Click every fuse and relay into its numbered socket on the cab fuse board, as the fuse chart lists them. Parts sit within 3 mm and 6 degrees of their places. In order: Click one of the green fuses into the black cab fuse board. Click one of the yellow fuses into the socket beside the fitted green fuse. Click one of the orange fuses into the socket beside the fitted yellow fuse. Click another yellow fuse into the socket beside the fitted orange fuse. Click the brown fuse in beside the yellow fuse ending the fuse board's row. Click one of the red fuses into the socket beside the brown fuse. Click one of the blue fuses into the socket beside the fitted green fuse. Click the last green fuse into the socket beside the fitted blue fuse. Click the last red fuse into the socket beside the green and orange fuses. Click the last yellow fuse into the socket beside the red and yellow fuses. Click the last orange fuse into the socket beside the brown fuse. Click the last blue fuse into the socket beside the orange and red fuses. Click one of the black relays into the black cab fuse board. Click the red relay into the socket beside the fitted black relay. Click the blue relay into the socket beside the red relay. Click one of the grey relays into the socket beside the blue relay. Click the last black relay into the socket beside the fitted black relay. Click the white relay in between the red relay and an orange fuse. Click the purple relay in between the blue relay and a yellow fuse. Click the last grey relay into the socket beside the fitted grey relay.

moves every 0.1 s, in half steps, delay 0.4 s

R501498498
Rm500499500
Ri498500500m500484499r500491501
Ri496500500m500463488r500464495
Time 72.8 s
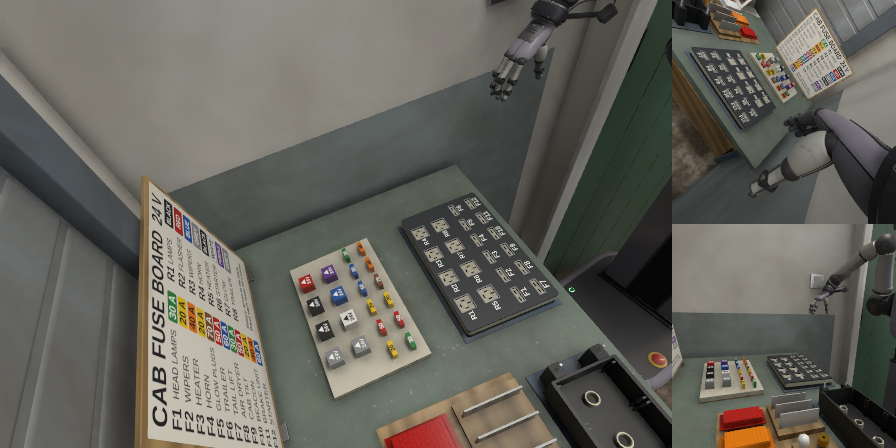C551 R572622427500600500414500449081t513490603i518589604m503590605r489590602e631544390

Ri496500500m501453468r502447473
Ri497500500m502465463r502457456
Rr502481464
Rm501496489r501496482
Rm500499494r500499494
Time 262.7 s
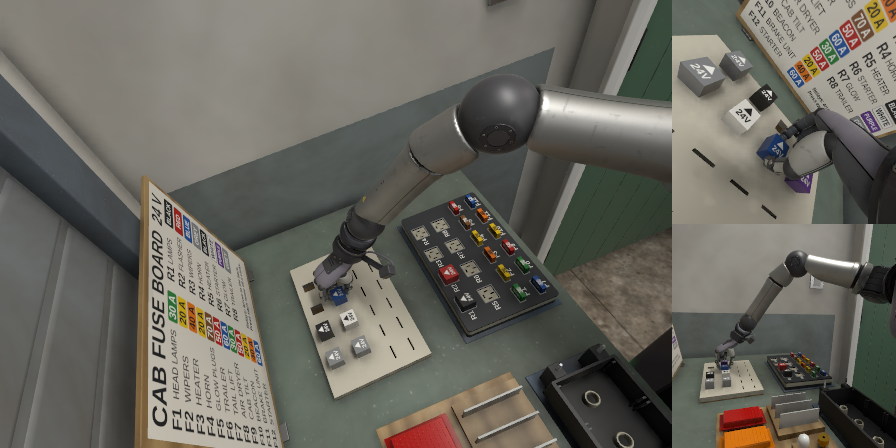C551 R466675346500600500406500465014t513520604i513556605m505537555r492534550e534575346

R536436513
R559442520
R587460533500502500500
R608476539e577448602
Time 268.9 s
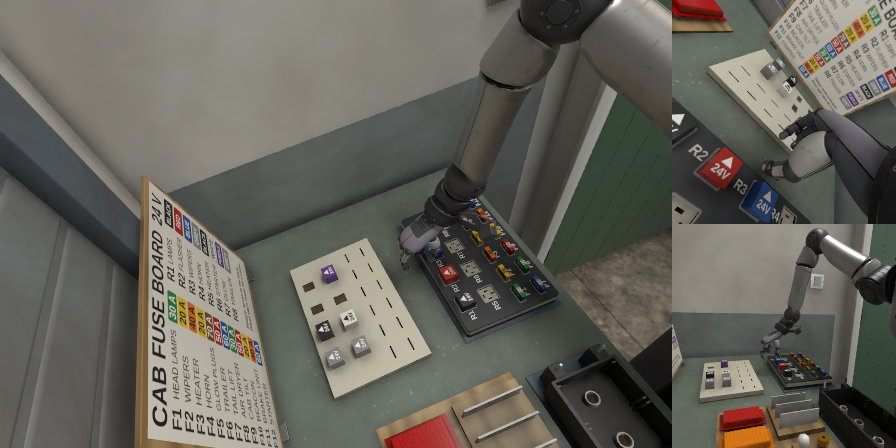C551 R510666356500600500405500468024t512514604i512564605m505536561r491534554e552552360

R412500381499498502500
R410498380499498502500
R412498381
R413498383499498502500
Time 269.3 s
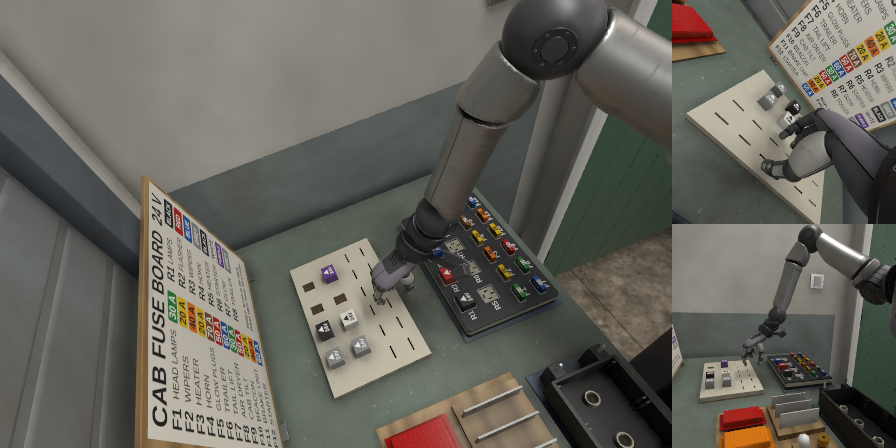C551 R494666336501600500406501467023t512515604i512564605m505536562r491534555e544554348

R417498388499498502500
R427500400
R439502415500498500500
R456506438
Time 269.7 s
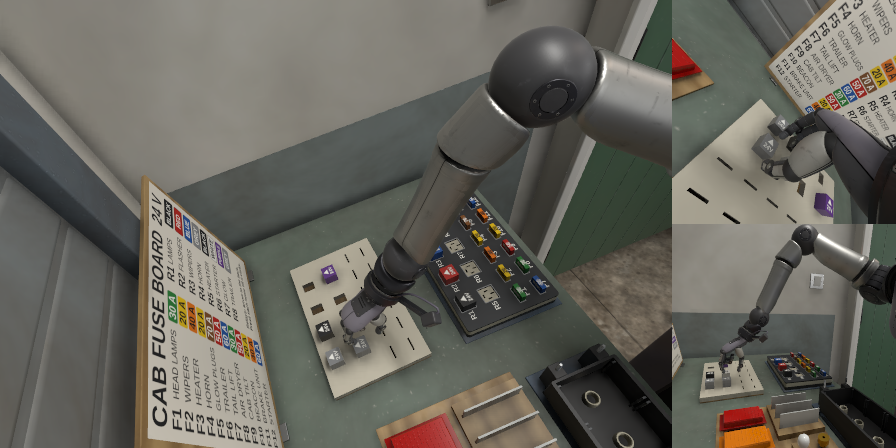C551 R479666317500600500406500466023t512515604i512564605m505536562r491534555e538558335

R470508459
R485508476
R495506488
hold
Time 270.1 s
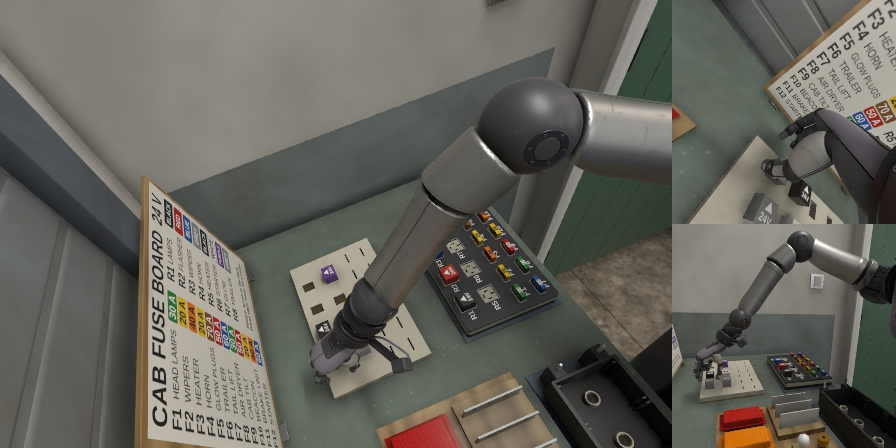C551 R467667302501600500406501465023t512515604i512564605m505536562r491534555e535565327

R501500498
hold
hold
hold
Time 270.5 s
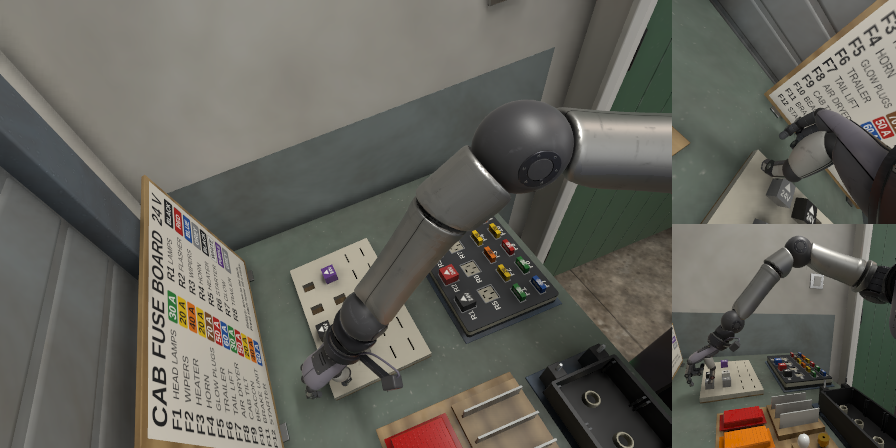C551 R465668298501600500406501465023t512515604i512564605m505536562r491534555e533570325

hold
B494493500
B484483500
R504496505499500502500 B473471500
B466463500
B463459501
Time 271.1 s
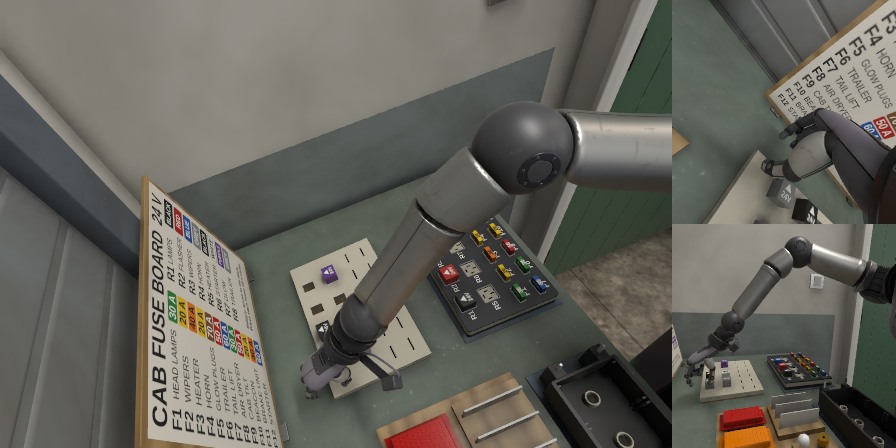C551 R464669298501600500406500465023t512515604i512564605m505536562r491534555e533570325

B464460501
B469465501
B477475500
B488487500
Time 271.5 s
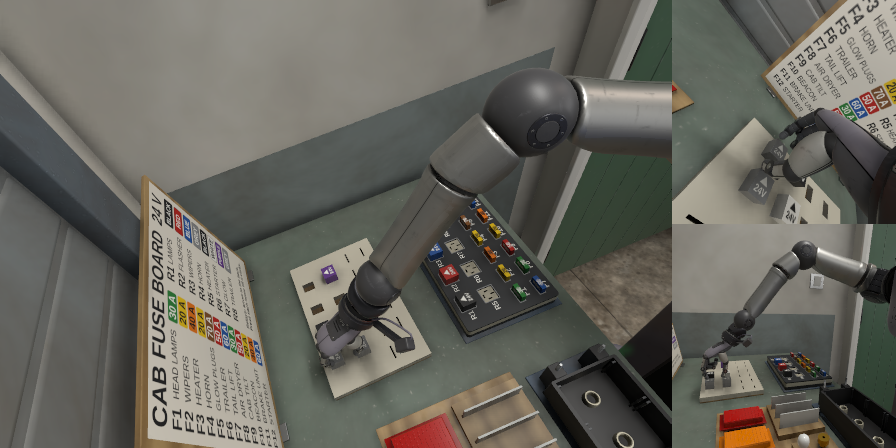C551 R471668314500600500406500465023t512515604i512564605m505536562r491534555e539569338

hold
hold
hold
hold
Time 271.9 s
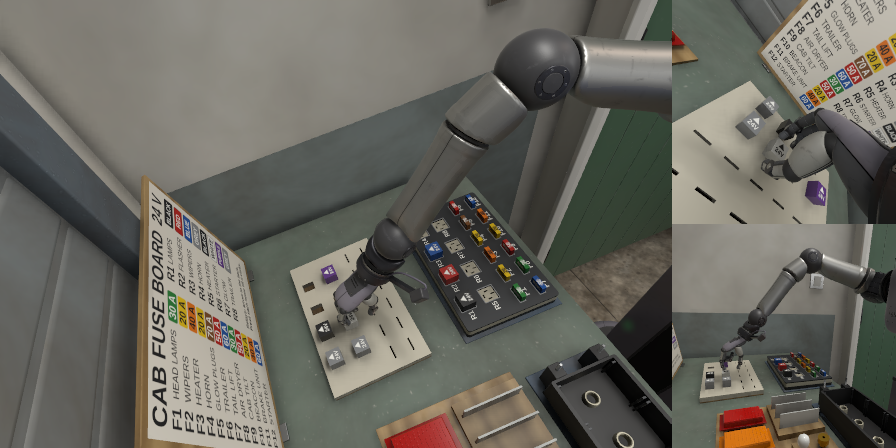C551 R478668331500600499407500465023t512515604i512564605m505536562r491534555e546570356

hold
hold
hold
R498494492
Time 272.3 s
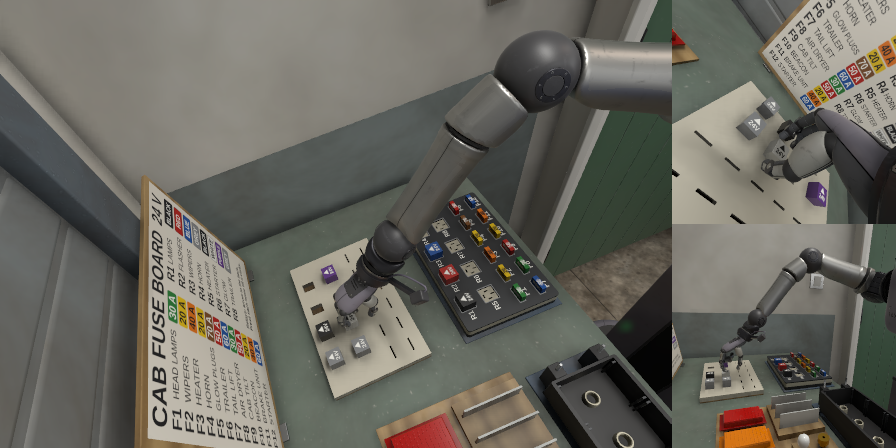C551 R478669329500600500407500464023t512515604i512564605m505536562r491534555e547570357

R492488489
R482484474
R471486462
R458490443
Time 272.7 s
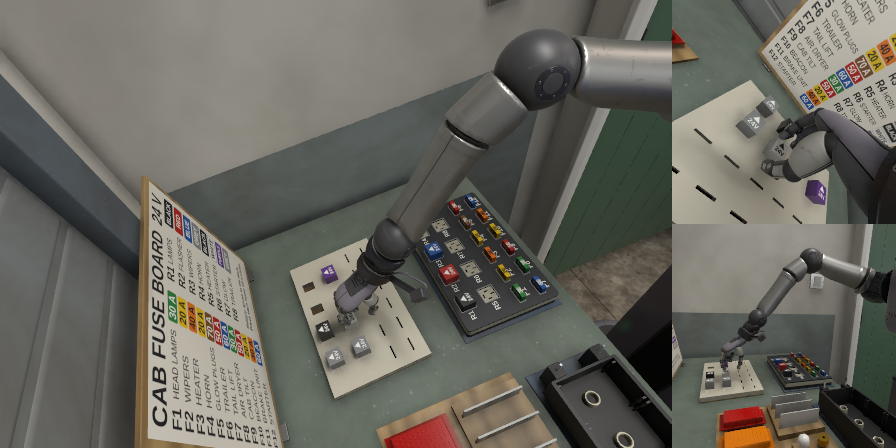C551 R478669330500600500407500464023t512515604i512564605m505536562r491534555e547570357

R449494434
R447498433
R454504442
R468508458
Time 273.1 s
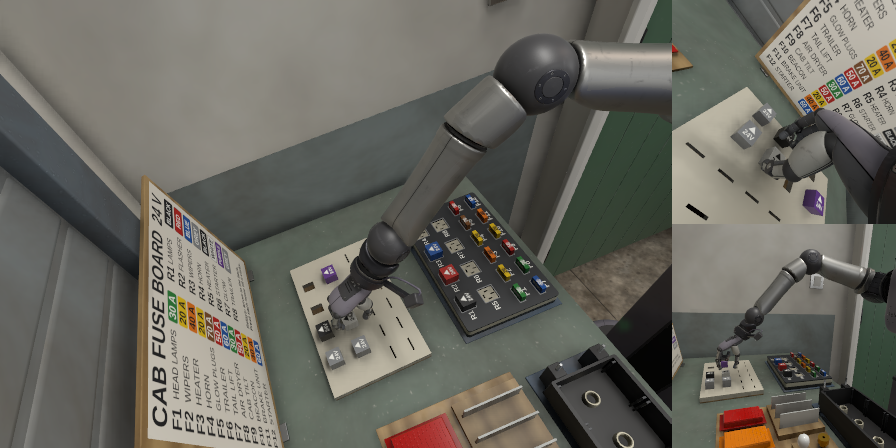C551 R475667326500600500407500464023t512515604i512564605m505536562r491534555e546571356

R479510471
R491508484
hold
hold
